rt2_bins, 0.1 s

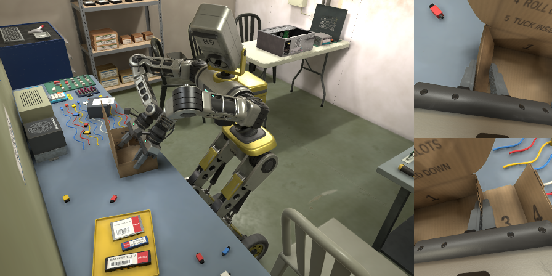R 467 -168 29, 77 -7 -64, -9 -100 0, 2. L 453 20 45, 63 -4 -77, -7 -100 0, 25. Base. Camera 654 1000 815, -39 -73 -56, -89 46 1

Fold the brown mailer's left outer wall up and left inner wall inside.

0 128 128 128 128 128 128 255 128 130 126 129 127 129 236 128 128 128
